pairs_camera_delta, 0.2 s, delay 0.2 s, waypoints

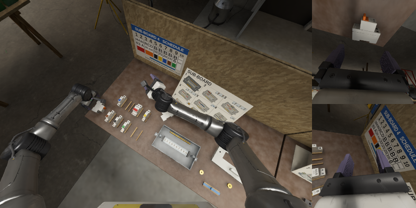R -33 -126 694, -40 -69 61, 57 -71 -42, 60. L -432 -17 835, -16 29 94, -41 85 -33, 94. Base. Head 0 69. Camera 891, 0 -36 -93

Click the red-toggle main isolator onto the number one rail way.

R: position x=-16 y=+20 z=+24 rotation rx=-9.5 ry=+1.3 rz=-0.1 | L: position x=+0 y=+0 z=+1 rotation rx=+0.2 ry=+0.1 rz=+0.4 | base forward=+0 left=+0 turn_left=+0.0
